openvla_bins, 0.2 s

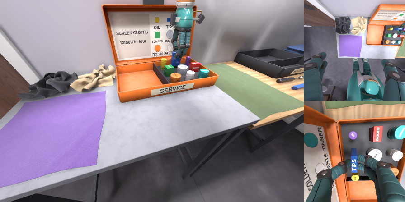R 110 -208 442, 0 74 67, 28 65 -71, 9, tips 0 -14 145, 12 13 147, -12 12 147. L -240 -341 16, 0 74 67, 97 -18 19, 126, tips 0 75 145, 12 -74 147, -12 -74 147. Base. Head -15 42. Camera 227, 0 -74 -67

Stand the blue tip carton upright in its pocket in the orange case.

129 130 130 128 126 123 0 128 128 128 128 128 128 128 128 128 128 128 128 128 128 128 255 128 128 128 128 128 128 128 128 128 128 128 128 128 128
